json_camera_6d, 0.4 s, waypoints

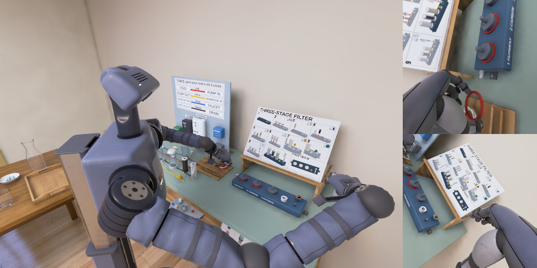R 442 212 662, 28 68 68, 10 -72 68, 96, tips 15 -12 123, 21 106 124, 4 106 125, -13 107 122, -28 104 102. L 128 188 1174, 1 69 73, -100 5 -4, 33, tips 15 -14 124, 15 -80 126, 6 -44 66, -10 -41 59, -21 -40 54. Base. Camera 742, -3 -91 -41
{"right": {"position": [0.442, 0.212, 0.662], "rotation": [-0.954, 0.123, 0.273, 0.102, -0.724, 0.682], "gripper": 0.096, "thumb": [0.015, -0.012, 0.123], "index": [0.021, 0.106, 0.124], "middle": [0.004, 0.106, 0.125], "ring": [-0.013, 0.107, 0.122], "little": [-0.028, 0.104, 0.102]}, "left": {"position": [0.128, 0.188, 1.174], "rotation": [0.065, 0.726, -0.685, -0.998, 0.054, -0.037], "gripper": 0.033, "thumb": [0.015, -0.014, 0.124], "index": [0.015, -0.080, 0.126], "middle": [0.006, -0.044, 0.066], "ring": [-0.010, -0.041, 0.059], "little": [-0.021, -0.040, 0.054]}, "base": [0.000, 0.000, 0.000]}

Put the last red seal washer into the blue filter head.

{"right": {"position": [0.442, 0.213, 0.662], "rotation": [-0.954, 0.122, 0.273, 0.102, -0.724, 0.682], "gripper": 0.096, "thumb": [0.015, -0.012, 0.123], "index": [0.021, 0.106, 0.124], "middle": [0.004, 0.106, 0.125], "ring": [-0.013, 0.107, 0.122], "little": [-0.028, 0.104, 0.102]}, "left": {"position": [0.250, 0.172, 1.095], "rotation": [-0.093, 0.724, -0.683, -0.993, -0.017, 0.117], "gripper": 0.019, "thumb": [0.015, -0.019, 0.124], "index": [0.015, -0.074, 0.125], "middle": [0.006, -0.045, 0.066], "ring": [-0.010, -0.041, 0.060], "little": [-0.021, -0.040, 0.054]}, "base": [0.000, 0.000, 0.000]}
